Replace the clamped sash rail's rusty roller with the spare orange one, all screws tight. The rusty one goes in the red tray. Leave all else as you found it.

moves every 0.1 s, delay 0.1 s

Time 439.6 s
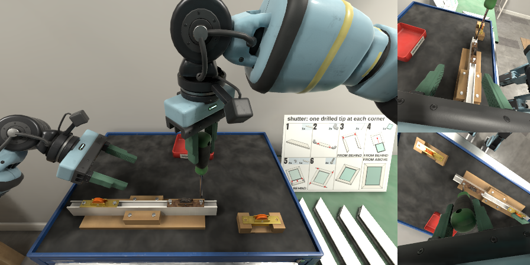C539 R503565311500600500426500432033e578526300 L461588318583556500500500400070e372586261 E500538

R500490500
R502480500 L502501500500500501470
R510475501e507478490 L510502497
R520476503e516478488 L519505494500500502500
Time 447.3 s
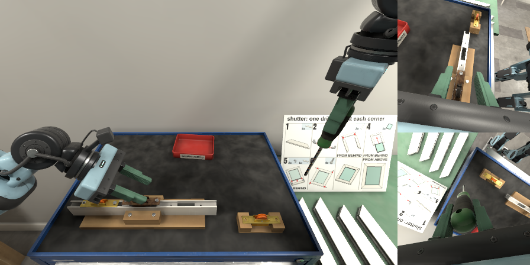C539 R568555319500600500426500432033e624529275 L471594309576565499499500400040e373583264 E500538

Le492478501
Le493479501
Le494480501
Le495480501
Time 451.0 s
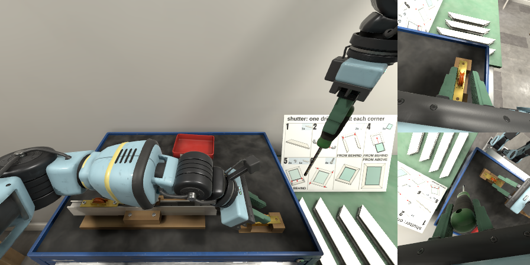C539 R568555319500600500426500432033e624529275 L541607301576565500500500400025e423572302 E500538

L500511501
L499507500
hold
hold
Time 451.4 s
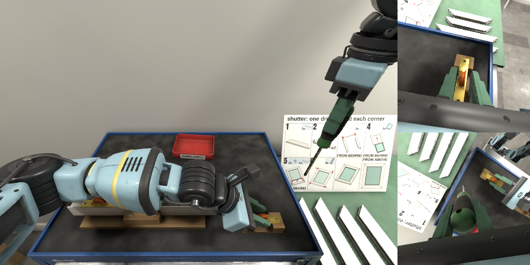C539 R568555319500600500426500432033e624529275 L542612301576565500500500400025e424575301 E500538

L500500500500500500474
hold
hold
hold
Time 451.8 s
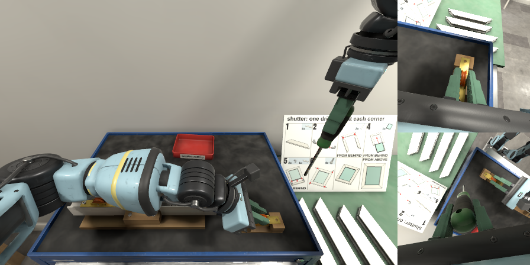C539 R568555319500600500426500432033e624529275 L542612301576565500500500400012e424575301 E500538

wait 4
L501500501
hold
hold
hold
L500493500
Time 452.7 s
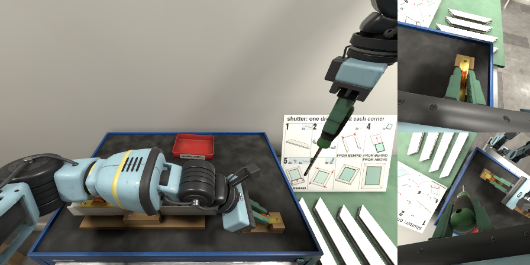C539 R568555319500600500426500432033e624529275 L542612302576565500500500400012e424575301 E500538

L500485500
L500477500e500484504
L498473500e498481504
L488471502e488481502
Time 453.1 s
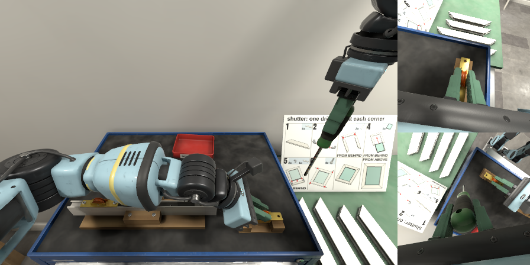C539 R568555319500600500426500432033e624529275 L542606302576565500500500400012e424572302 E500538

L476476504e476484498
L462485506
L453495507500501500500
L449500508
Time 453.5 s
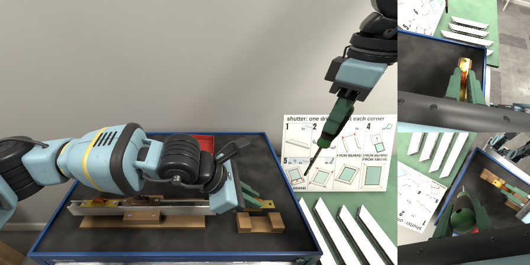C539 R568555319500600500426500432033e624529275 L532596303576565501500500400012e414565301 E500538

L448500508
L449501508500501500500
L450502508
L457504507499501500500e467498475
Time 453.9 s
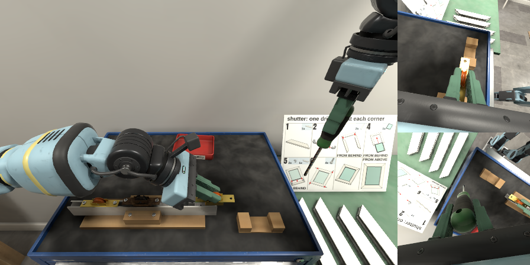C539 R568555319500600500426500432033e624529275 L509596307577564500500501400012e393565291 E500538

L466508505
L482509503
L494509501
L500506501
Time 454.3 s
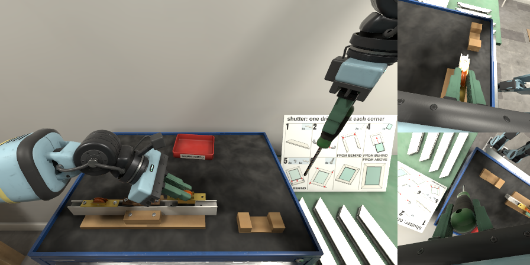C539 R568555319500600500426500432033e624529275 L495599309577564499499500400012e382566282 E500538

hold
L500500500
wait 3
L499501500
L499504499
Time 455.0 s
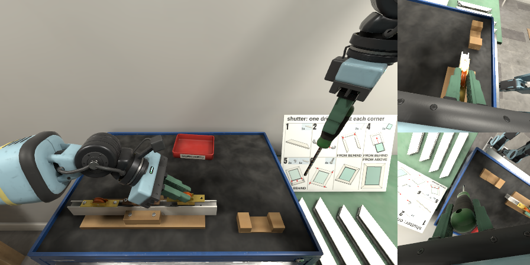C539 R568555319500600500426500432033e624529275 L495600309577564499499500400012e382566282 E500538

L499507499
L500508500
L500507501
L500505500
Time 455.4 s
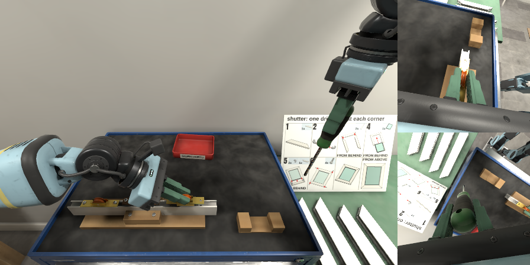C539 R568555319500600500426500432033e624529275 L495602309577564499499500400012e381567282 E500538

hold
hold
hold
L500504500
L500507500
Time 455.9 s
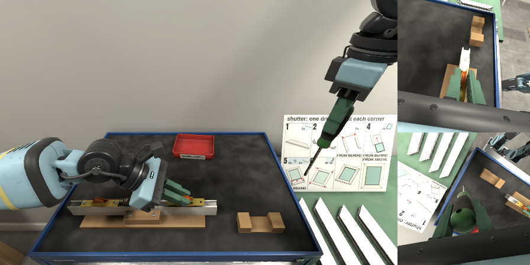C539 R568555319500600500426500432033e624529275 L495604309577564499499500400012e382568282 E500538

L500506500
hold
hold
hold
L500502500500500501518
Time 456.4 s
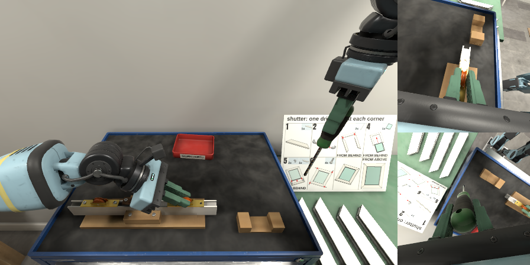C539 R568555319500600500426500432033e624529275 L495606309577564499499500400012e382569282 E500538

hold
hold
L500499500
L500494500
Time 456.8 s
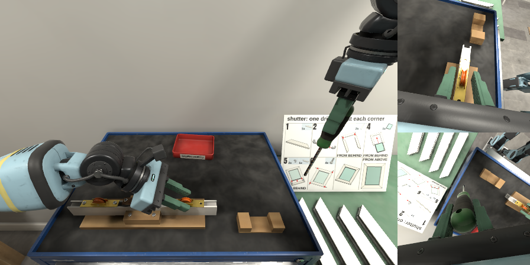C539 R568555319500600500426500432033e624529275 L495606309576565499499500400030e382569282 E500538

L500486500
L498481501500500502500
L494482500500500507500
L491487500500500512496
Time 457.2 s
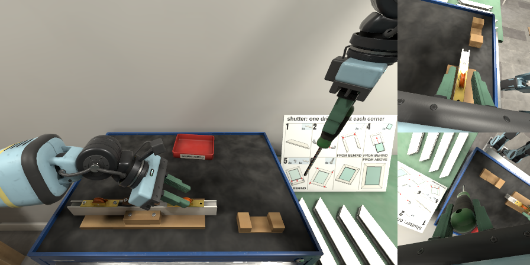C539 R568555319500600500426500432033e624529275 L494601309575566499499500400030e382566282 E500538

L488495500500500516500
L486501501500500518500e509478511
L486502501500500518500
L485502500501499519500
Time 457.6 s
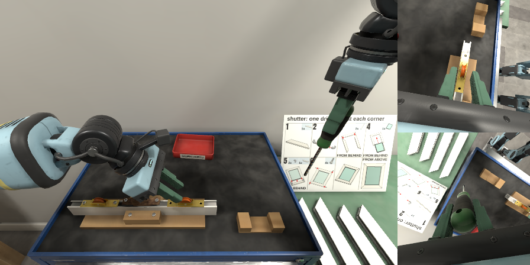C539 R568555319500600500426500432033e624529275 L489598309559580499499500400026e384558286 E500538

L485502500501499519500
L485501500500500519500
L485501501500500519500
L485501501500500519500
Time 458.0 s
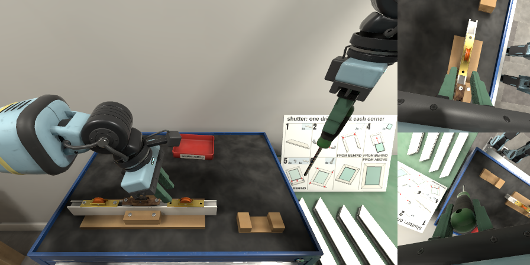C539 R568555319500600500426500432033e624529275 L483599309535594500499500400026e390550291 E500538

L485501500500500519500
L486500500500499517500
L489500500500499513500
L492500500500500509500
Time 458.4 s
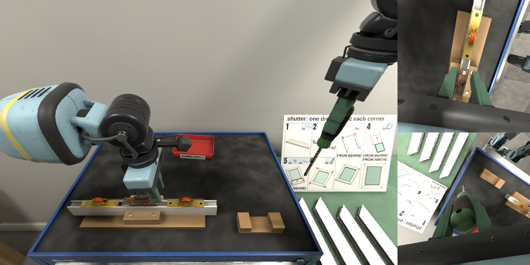C539 R568555319500600500426500432033e624529275 L476600310508600500499500400026e397544295 E500538

hold
hold
hold
L501506499500500500490
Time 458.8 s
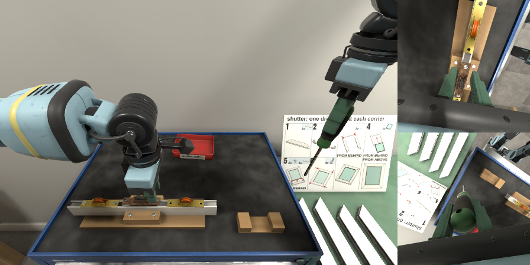C539 R568555319500600500426500432033e624529275 L474600310500600500499500400026e399542296 E500538

L501511498e501502500
L500512498e500502500
L501510499
L500509499
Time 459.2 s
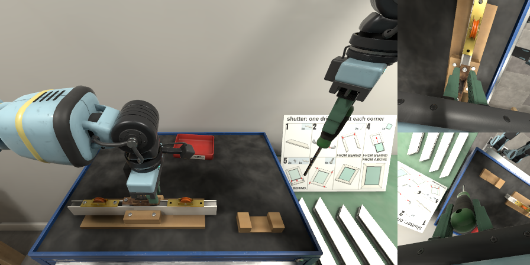C539 R568555319500600500426500432033e624529275 L475604309500600500499500400016e400544297 E500538

L500504500
L500502500
hold
hold
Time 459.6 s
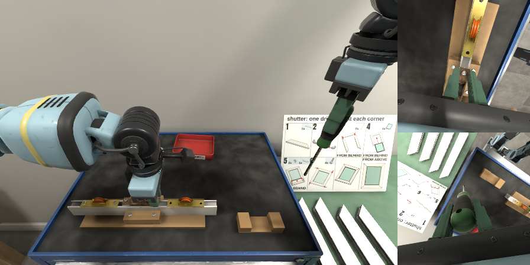C539 R568555319500600500426500432033e624529275 L475606309500600500499500400016e400544296 E500538

L500500500500500500484
hold
hold
hold
